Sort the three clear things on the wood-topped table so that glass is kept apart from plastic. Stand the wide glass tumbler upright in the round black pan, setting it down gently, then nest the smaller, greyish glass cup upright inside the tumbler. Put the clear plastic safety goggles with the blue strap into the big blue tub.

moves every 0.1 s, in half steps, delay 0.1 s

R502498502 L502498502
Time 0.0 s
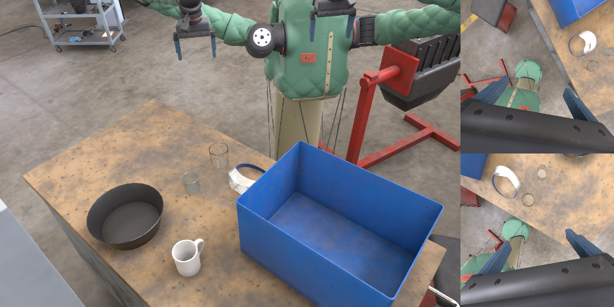C543 R461646532500600500400500496110e402618640 L574633524500600500400500496110e695610509

R504514498
R508542493
R511570487e486522473
R513590481e484524469
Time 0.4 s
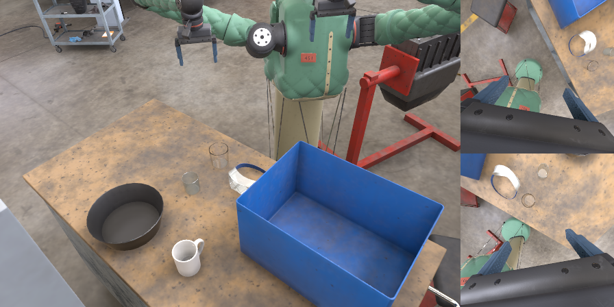C543 R462655530500600501400500496110e400621638 L574633524500600500400500496110e694610509

R513600479e482530463 L504498504
R515606477e481532459
R515602479e481532457
R515602479e479536455
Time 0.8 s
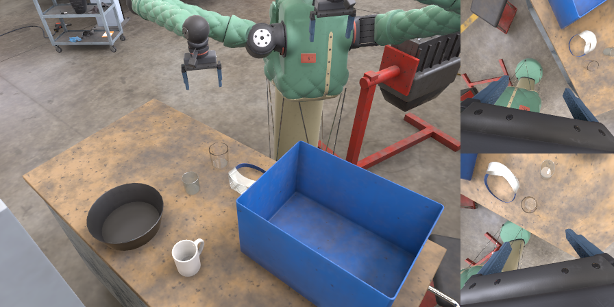C543 R465678524500600501400500496110e397627631 L574633524500600500400500496110e695610509

R513602479e481540449
R515604477e479546445
R515604477
R513602477
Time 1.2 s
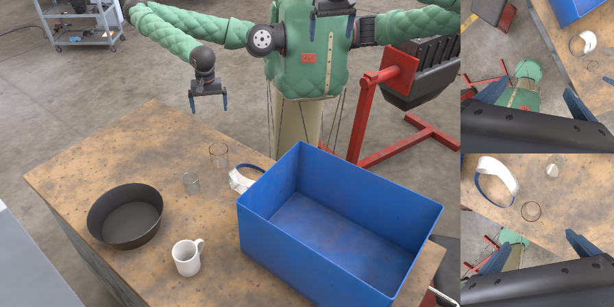C543 R467701519500600501400500496110e394635620 L574633524500600500400500496110e695610509

R513602479
R513600479
R513588483
R511568485
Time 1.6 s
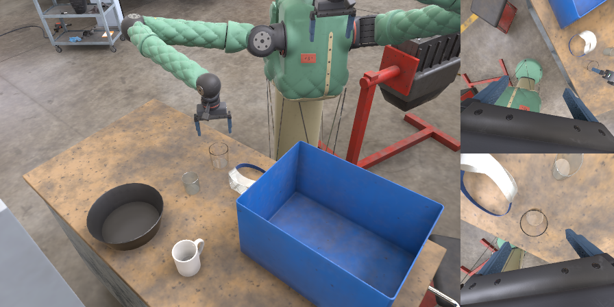C543 R470724514500600501400500496110e391649610 L574633524500600500400500496110e695610509

R506538492
R504514500
hold
hold
